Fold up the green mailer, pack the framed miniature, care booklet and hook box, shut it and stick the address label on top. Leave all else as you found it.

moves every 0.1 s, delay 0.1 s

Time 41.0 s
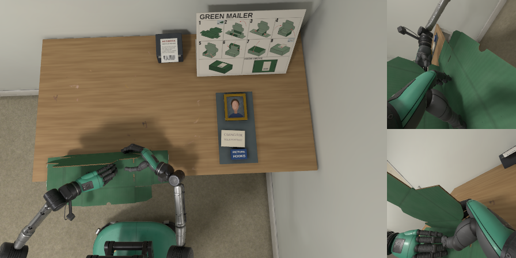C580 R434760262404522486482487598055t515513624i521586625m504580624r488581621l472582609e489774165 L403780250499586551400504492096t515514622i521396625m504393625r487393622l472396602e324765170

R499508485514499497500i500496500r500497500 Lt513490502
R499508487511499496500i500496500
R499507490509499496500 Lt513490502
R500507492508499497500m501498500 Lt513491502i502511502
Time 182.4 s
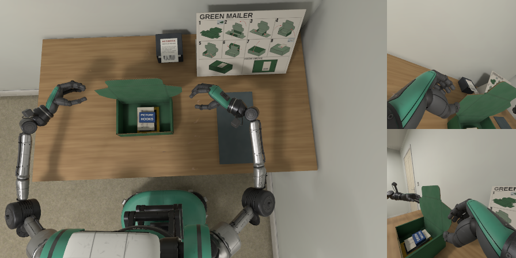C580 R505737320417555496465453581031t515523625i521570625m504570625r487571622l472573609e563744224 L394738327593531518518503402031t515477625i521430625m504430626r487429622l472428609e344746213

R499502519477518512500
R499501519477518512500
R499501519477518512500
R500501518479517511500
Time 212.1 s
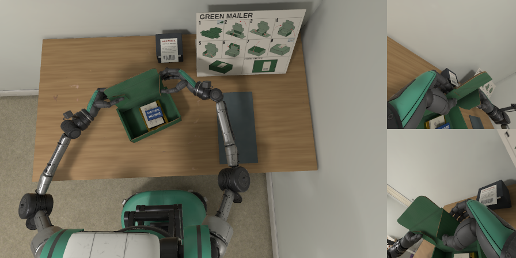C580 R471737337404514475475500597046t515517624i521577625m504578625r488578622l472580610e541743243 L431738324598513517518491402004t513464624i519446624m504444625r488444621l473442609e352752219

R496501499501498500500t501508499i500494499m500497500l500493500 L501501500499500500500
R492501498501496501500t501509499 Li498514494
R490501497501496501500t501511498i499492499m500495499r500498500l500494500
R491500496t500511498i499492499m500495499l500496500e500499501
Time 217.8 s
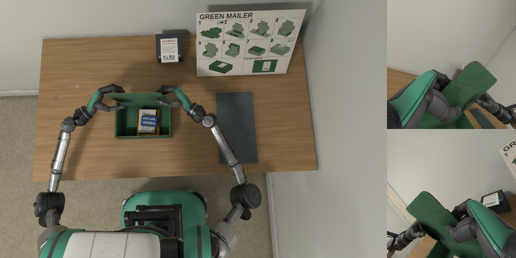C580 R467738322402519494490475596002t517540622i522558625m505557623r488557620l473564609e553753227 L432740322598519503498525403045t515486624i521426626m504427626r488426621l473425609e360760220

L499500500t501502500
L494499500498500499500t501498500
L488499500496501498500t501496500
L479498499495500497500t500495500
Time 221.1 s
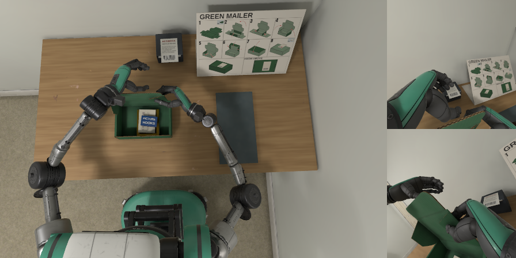C580 R467738322402519494490475596002t516540622i520558625m505557623r488557620l473562609e553753227 L459716334564574521502526403051t515486624i521420626m504420625r487419621l472418609e374726248

L501495482500499500500
L501497477
L501501477502500500500
L501505477506500501500t501503501e485508491
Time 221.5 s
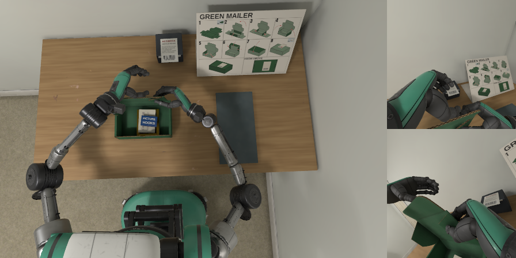C580 R467738322402519494489475596002t516539623i520556624m505556623r488557620l473562609e553753227 L460714327564574522504526404049t514484624i521420626m504420625r487419621l472418609e371727247

L501509478510500501500e483512488
Rt502523490i501488495 L501513479513500500500t501505501e484517485
L501517481514500500500t500506500
Rt505525489i500492496 L501520486512500501500
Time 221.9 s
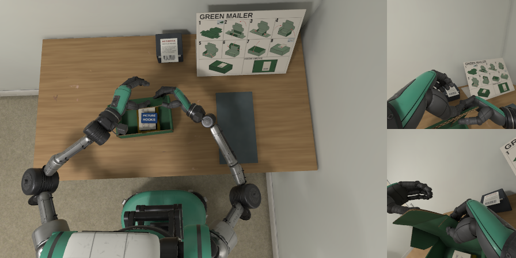C580 R466739322402519493489475596003t513537623i521553624m505556623r487560621l473562609e553753227 L460718319563570534504541409048t517483625i521420626m504420625r487419621l472418609e365732243

Ri499495497r501496499 L501522493510500501500t497507499
Ri499495498m500492495l500498500 L500521499508500500500t496507499
Rt507526489 L500518501505500500500t494510500
Rt508526488r500495498 L500513502t493512500
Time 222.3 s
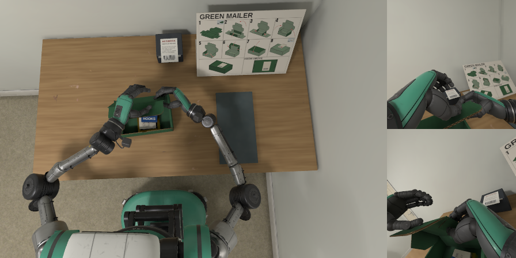C580 R466740322402519494489475596003t511537623i521553623m505556622r488560621l472563609e553753227 L460724316563564543503553415045t520481624i521420626m504420625r487419621l472418609e362740237

L500509503501500501500t491513500
Rt509526489l501497499 Lt490514500
Lt489515500
L500506502t488516500
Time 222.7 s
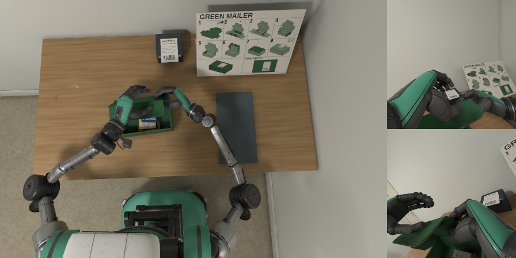C580 R466739322402519494489475596003t512537623i521553624m505556622r487560621l472563609e552753227 L460725316563564544503554416046t520481624i521420626m504420625r487419621l472418609e361741236

Rt510527488m500492496l500498500 Lt487517500
Rt511527488 Lt487517499
Ri500495498 Lt487517499
Rl500497499 Lt487517498
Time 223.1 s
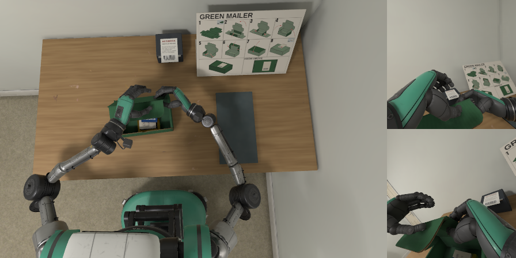C580 R466739322402519494489475596003t512537623i521553624m505556622r487560621l472563609e552753227 L460725316563564544503555416050t517485624i521420626m504420625r487419621l472418609e362742236

Rt511527488r501495498
Rt511527488
Rt511528487i499492497m500490496l500499500
Ri499490497l501499500 Lt496504499
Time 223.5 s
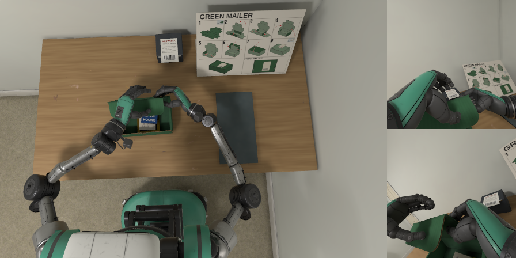C580 R467738322402519494490475596003t514538623i521555624m505556622r488558620l472560608e553753227 L460726316563564544503554416061t509496624i521420626m504420625r487419621l472418609e362742236

Lt498501500
Ri499489496 Lt499498500
Lt501496501
Lt502494500
Lt502493501
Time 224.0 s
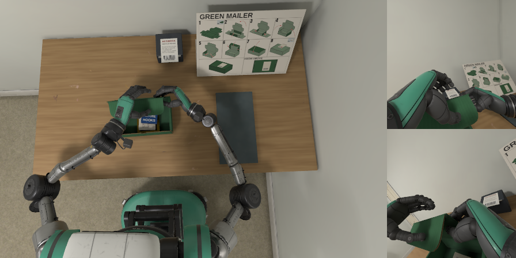C580 R467738322402519494490475596003t514538623i521554625m504556623r488558620l473559609e553753227 L460727316563564544503554416061t509496624i521420626m504420625r487419621l472418609e361742236

Rt510528487 Lt503492500
Lt502493500
R499501497502500498500 L500504499t502495500i500504500m500504500r500505500l500504500
R499502494506502496500 L500508494500498500500t501494500
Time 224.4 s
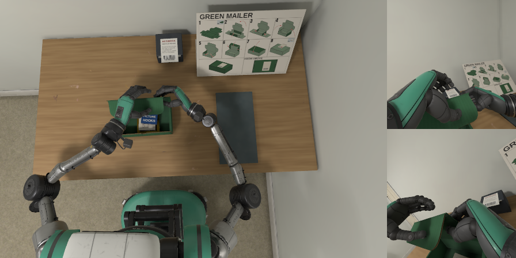C580 R467738322402519495490475596002t515538623i521555625m504556623r488558620l473559608e553753227 L460727316563564544503554416055t514490624i521420626m504420625r487419621l472418609e361742236

R499503491508503495500 L500512490501497500500t500495500
R499504489510502495500 L500514489502497500500
R499506488510500495500 L500516489503498500500t499492499i500505499m500503499
R499507487511498495500e501508490 L501517488504499500500t500486498i500508499m500504499
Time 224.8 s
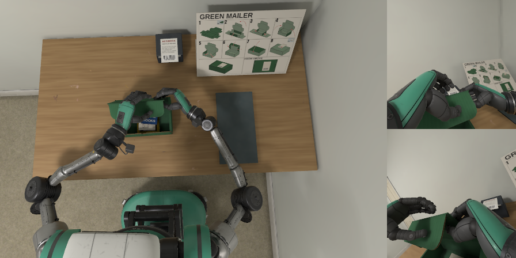C580 R467739320403525500491465593002t515539623i521555625m504556623r488558620l473559608e554754224 L460730312562564546505555417045t516484624i521424626m504424625r487424621l473421609e361745233

R499509486511497496500 L501518488505499501500t499488498i500506499e496513488
R499511486511496497500t510526488i499487495m500488495 L501519489506499501500t499496500i500501500m500499500r500499500
R499513486511495496500 L500519490506499501500t498506501i500494501m500496501l500499500
R499514487512494496500 L500520491506500500500t498508501i500493501
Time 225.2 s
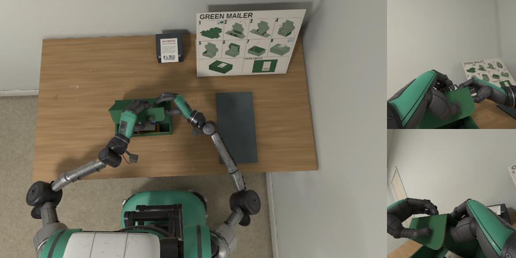C580 R468742315404529502487450586002t516539623i521556625m504557624r488558620l473559608e553759220 L461737306561561551506560421032t517476623i521430625m504427625r487424621l473421609e360751228

R499513489510495497500 L500518493505500500500t497508501
R499510493506496498500t510528486m501490494 L500513497504499501500t496506501m500499500
L500506500
Lt495502500
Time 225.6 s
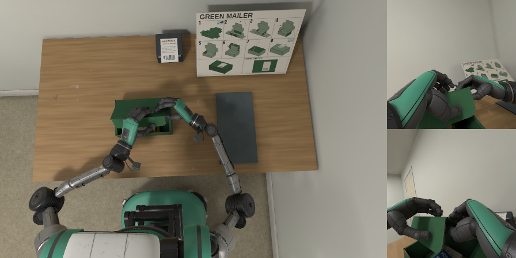C580 R468745311405532501480439576003t515538624i521554625m503556624r488558620l473559608e549764217 L461743303561557555505566425046t517484625i521423626m504423625r487423621l473421609e359757222

R499504499 L499502502
L499502502500500500500
Lt495499500
Lt496498500
L499501503t495497499
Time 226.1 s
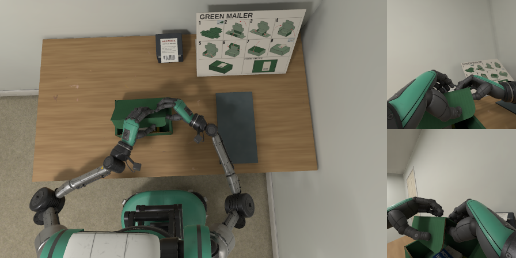C580 R468746311405533500479438576003t515538624i521554625m503557623r488558620l473559608e549764217 L461743302561557555505566425049t516487625i521423626m504423625r487423621l473421609e360757222

R499503499497501500500 L499499504499500500500
R499504498 L499499505t497497499
R499506497499501499500 L499502504501500501500t498496500
R499509495502499498500 L499507501503500501500i500499500m500499500r500499500l500499500
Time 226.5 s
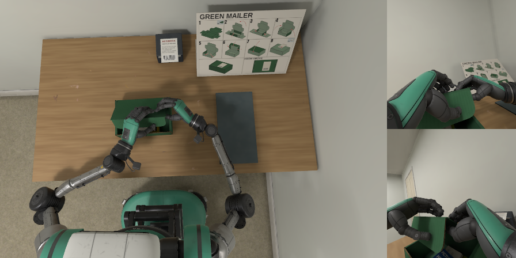C580 R468746311405532501480439577003t515538624i521555625m503557624r488558620l473559608e549764217 L461743303561558554505565424049t515487624i521423626m504423625r487423621l473421609e360757223

R499512493506497497500 L499512498505500501500
R499515492508496497500i499489496m502488495 L499516498506500501500t498494500
R498517492510496497500 L499518497507500501500t498493499e502513484
R498517492509497497500 L499518498508499500500t497492499e503514483
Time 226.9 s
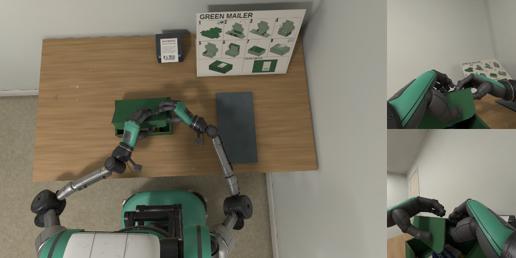C580 R468748309406534502477432570004t515538624i521554625m503558624r488559620l473559608e547766215 L462747301561555557504569428051t516488625i521422626m504422625r487422621l473420609e360760219

R498516493508498498500m500487494 L499516499507499500500t497491499
R498515494505499499500 L499514500506499500500t497492499r500499500
R498514496502499499500 L499512500505499501500t497491499
R499513497500499499500 L499510500504499501500t497491499
